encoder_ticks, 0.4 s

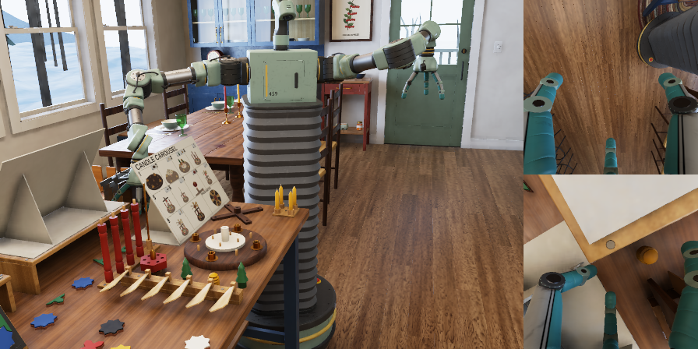R joints 81 76 -121 89 -115 52 -3, 396 -543 61, 12 -11 -99, -98 -16 -10, 95, tips 0 -31 147, 89 51 135, -27 15 147. L joints 102 20 66 119 -63 -126 -9, 170 588 388, 1 0 -100, 0 -100 0, 142, tips 0 82 147, 71 -41 147, -71 -41 147. Torso joints 486. Base. Camera 2014 -241 672, -95 8 -30, 10 99 -3
2969,2914,674,3057,744,2645,2016,95,0,-31,147,89,51,135,-27,15,147,3208,2281,2803,3400,1327,616,1946,142,0,82,147,71,-41,147,-71,-41,147,486,0,0,2048

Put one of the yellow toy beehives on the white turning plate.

2936,2905,685,3039,762,2611,2020,95,0,-32,147,89,51,134,-27,15,147,3208,2281,2803,3400,1327,616,1946,142,0,82,147,71,-41,147,-71,-41,147,486,0,0,2048
